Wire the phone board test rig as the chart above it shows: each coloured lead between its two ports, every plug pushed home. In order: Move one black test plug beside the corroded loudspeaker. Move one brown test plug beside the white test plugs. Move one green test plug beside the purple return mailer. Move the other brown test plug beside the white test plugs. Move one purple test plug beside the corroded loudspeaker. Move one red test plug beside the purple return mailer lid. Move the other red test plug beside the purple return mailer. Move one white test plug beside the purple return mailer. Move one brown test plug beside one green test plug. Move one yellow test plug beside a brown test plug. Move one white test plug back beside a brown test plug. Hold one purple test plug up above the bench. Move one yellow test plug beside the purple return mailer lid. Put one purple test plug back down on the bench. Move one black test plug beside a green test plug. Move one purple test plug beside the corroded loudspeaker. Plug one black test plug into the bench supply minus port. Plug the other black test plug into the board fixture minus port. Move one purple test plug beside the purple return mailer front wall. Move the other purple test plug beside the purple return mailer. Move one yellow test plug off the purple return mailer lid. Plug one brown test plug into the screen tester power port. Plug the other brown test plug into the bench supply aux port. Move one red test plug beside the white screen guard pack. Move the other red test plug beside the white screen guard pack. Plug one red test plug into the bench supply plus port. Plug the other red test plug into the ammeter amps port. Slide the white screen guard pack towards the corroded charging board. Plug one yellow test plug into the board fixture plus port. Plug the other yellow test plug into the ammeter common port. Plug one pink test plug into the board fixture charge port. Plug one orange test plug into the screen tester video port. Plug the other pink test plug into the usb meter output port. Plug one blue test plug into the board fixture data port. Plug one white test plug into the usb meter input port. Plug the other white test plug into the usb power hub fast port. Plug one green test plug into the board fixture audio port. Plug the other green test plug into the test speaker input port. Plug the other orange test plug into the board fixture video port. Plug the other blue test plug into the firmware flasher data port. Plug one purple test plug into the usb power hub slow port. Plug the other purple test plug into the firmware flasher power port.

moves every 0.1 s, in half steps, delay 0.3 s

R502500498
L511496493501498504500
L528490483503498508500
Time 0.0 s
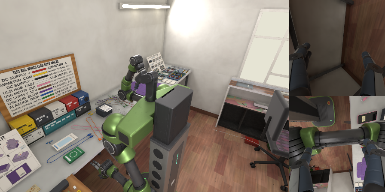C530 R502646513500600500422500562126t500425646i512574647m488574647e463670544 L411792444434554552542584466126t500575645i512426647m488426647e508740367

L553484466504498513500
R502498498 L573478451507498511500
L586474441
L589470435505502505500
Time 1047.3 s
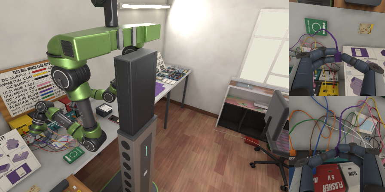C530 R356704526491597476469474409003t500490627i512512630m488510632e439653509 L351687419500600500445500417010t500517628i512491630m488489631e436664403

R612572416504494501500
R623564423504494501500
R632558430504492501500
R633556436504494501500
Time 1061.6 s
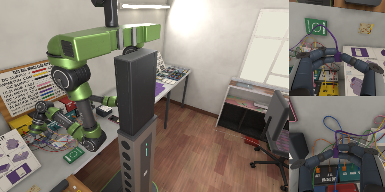C530 R380711524494600496452493413007t500484627i512510630m488509631e464662502 L351687419500600500445500417010t500517628i512491630m488489631e436664403

R387490536
R413510535500498502500i500495498m500494497
R440526531
R458528527
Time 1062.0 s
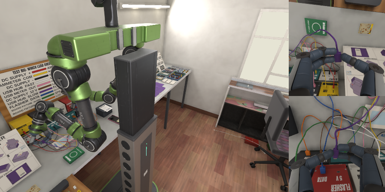C530 R356705530494600495454493411007t500485627i512510630m488509631e439653506 L351687419500600500445500417010t500517628i512491630m488489631e436664403

R475520519
hold
Rt500504499m500495497
R502500500t500503499i500496498
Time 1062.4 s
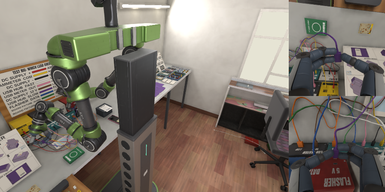C530 R345708535494600495455493411007t500485627i512510630m488508631e427644509 L351687419500600500445500417010t500517628i512491630m488489631e436664403

hold
Rm500496498
Rt500504499
hold
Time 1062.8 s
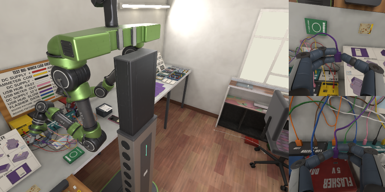C530 R344709536493600495455493411007t500485627i512510630m488508631e425643510 L352687418500600500445500417010t500517628i512491630m488489631e436664403

hold
hold
hold
hold
hold
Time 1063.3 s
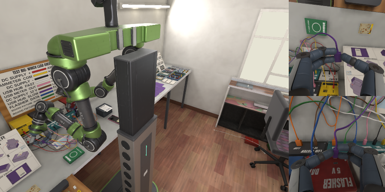C530 R344709536493600495455493411007t500484628i512510630m488508631e425643510 L351687419500600500445500417010t500517628i512491630m488489631e436664403

hold
R500496502499498504500
R498494504501494506500
R495494505501492506500
R495494505501492506500
R493496505
R493496505
R493498507
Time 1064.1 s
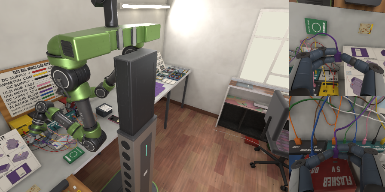C530 R343709536491599495457492410007t500484628i512510630m488508631e426644510 L351687419500600500445500417010t500517628i512491630m488489631e436664403

R493498507
R495498505
hold
Rt500505497m500495497
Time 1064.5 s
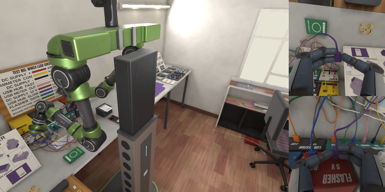C530 R342708537490599495459491409007t500484628i512510630m488508631e426643510 L352687419500600500445500417010t500517628i512491630m488489631e436664403

Rt500506497
Rt500507496i500495497m500494496
Rt500506497
hold
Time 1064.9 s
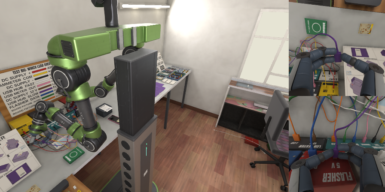C530 R341708538490599495459491409007t500485628i512510630m488508631e425643510 L352687418500600500445500417010t500517628i512491630m488489631e436664403

Ri500494497
hold
hold
hold
hold
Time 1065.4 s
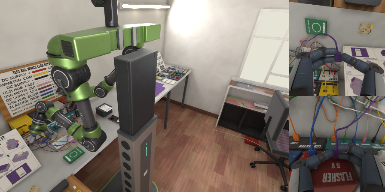C530 R341708538490599495459491409007t500485627i512510630m488508631e425643510 L352687418500600500445500417010t500517628i512491630m488489631e436664403

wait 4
R500498502498500502500
R499498504494500503500
R497498506489500507500
hold
R495498505496500503500
R493498505506500497500
R493496505515500494500
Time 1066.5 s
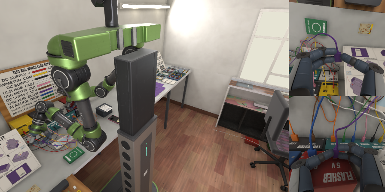C530 R341708538488599492460487409007t500485627i512510630m488508631e425643511 L352687418500600500445500417010t500517628i512491630m488489631e436664403

R491496507513500496500
R489496509504500499500
R489496511498500502500
R486494512
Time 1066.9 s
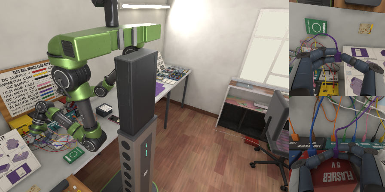C530 R341708538489599495460491409007t500485627i512510630m488508631e424642511 L352687418500600500445500417010t500517628i512491630m488489631e436664403

hold
hold
hold
R493496507
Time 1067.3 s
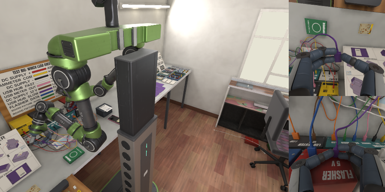C530 R340708539490599495460491409007t500485627i512510630m488509631e423641511 L352687418500600500445500417010t500517628i512491630m488489631e436664403

R498498504
R502500500
hold
hold
hold
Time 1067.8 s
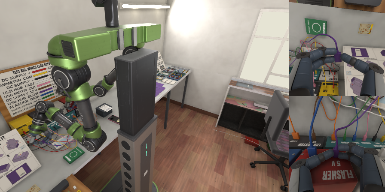C530 R340708539489599495459491409007t500485627i512510630m488509631e423641511 L352687418500600500445500417010t500517628i512491630m488489631e436664403

hold
hold
hold
hold
hold
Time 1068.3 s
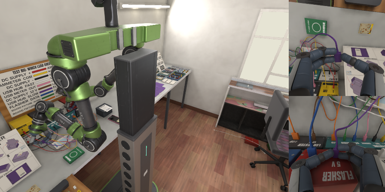C530 R340709538489599495460491409007t500485627i512510630m488508630e424642511 L352687419500600500445500417010t500517628i512491630m488489631e436664403

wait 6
Rt500505498i500495498m500494497
Rt500502500i500499499m500499499
R502498500t500497502i500505500m500507500
Rt500495502i500508500m500510500
Ri500508500m500510500
R502498500t500496501m500506500
Ri500502500m500502500
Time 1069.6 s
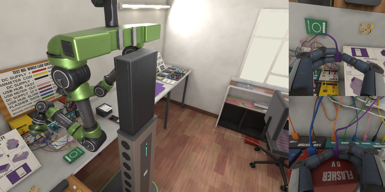C530 R340709538489599495460491409009t500485628i512511630m488510631e424642511 L352687418500600500445500417010t500517628i512491630m488489631e436664403

hold
hold
hold
hold
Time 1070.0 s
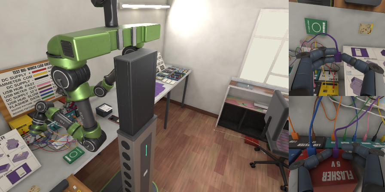C530 R340709538489599495459491409022t500480630i512519630m488519631e424642511 L351687418500600500445500417010t500517628i512491630m488489631e436664403

hold
R504498499 L501500508
R508494497 L500502528498498500500
R515486492 L497508556
R526474485t500501500 L494512592500502500500
R541460477 L491516620504506499500
R560444471502500500500 L490518642506510499500t500495498
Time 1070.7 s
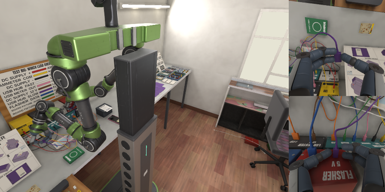C530 R340708538489599495459491409022t500479630i512519630m488519631e424642511 L351688421500600500445500416010t500517628i512491630m488489631e435664403

R579434478504500502500 L488520656508512499500t500494498i500504498m500507497
R603434499509500507500 L487522666508512499500t500494497m500508496
R622438522513502512500 L486524670508510499500t500493497
R636444542516502514500 L486524674508508499500i500505498
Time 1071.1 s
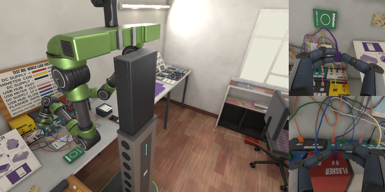C530 R345703535489599495460491409021t500480630i512519630m488519631e430647509 L350690437500600500443501418010t500517628i512491630m488489631e427665406

R637448550518502516500 L487522676506508499500
R631452551518502516500 L490522674506506499500
R615458545516500514500 L490522672504504497500
R590466536513500510500 L488522668504504497500
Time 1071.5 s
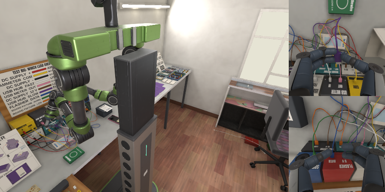C530 R365691538482598503460495409021t500480630i512519630m488519631e448657506 L347695467501600504438504422009t500516628i512491630m488489631e415664417

R561476524509500507500 L487522662504504497500
R535486513 L483524649
L477528628504504499500
L469534601
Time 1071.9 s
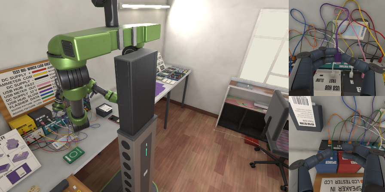C530 R383685545474596511460499408021t500480630i512519630m488519631e467663504 L345699495503600505436506424009t500517628i512491630m488489631e405659434

L462538574502500498500
L459538549
L464530532
L476518515
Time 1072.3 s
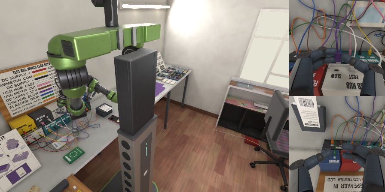C530 R385684547473595512459500409021t500480630i512519630m488519631e471664504 L341704516504600506434507425009t500517628i512491630m488489631e397651450

hold
Lt500495498i500503498m500507497
hold
L500498498
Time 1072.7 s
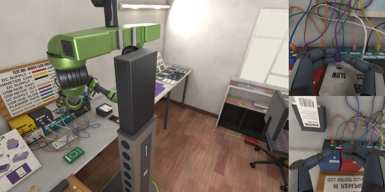C530 R385684547473595512459500409021t500480630i512519630m488519631e471664504 L336709521505600506435508424009t500517628i512491630m488489631e391644458

Lt500495498
hold
hold
hold
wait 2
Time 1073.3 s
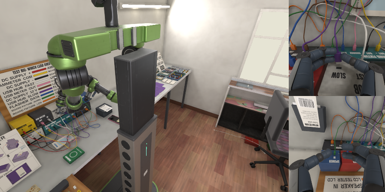C530 R385684547473595512459500409021t500480630i512519630m488519631e471664504 L335709521504600507435508424010t500517628i512491630m488489632e391644458

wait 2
L498494498498504500500
L494492499496508498500
R501498496 L492490501497510496500
L490494503497510496500
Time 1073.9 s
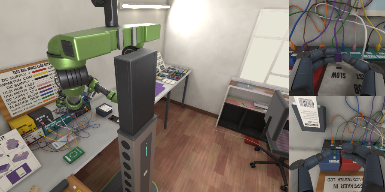C530 R385684547473595512459500409021t500480630i512519630m488519631e471664504 L335709521504600507435508425010t500517628i512491630m488489632e391644458

L492496503
L494498503
L493498505
L491498505
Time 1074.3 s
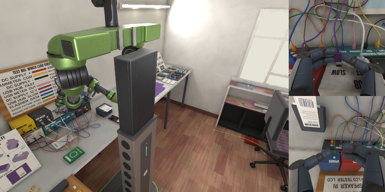C530 R385684547473595512459500409021t500480630i512519630m488519631e471664504 L334708522507600504431508428010t500517628i512491630m488489632e390642460

hold
hold
Lt500494497i500504498m500507496
R500500500 Lt500493497m500508496
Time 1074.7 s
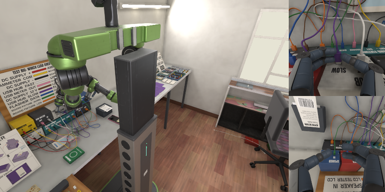C530 R385684546473595512459500409021t500480630i512519630m488519631e471664504 L332708523507600504431508428010t500517628i512491630m488489632e388640461

Lt500493496i500505497
Lm500508495
hold
hold
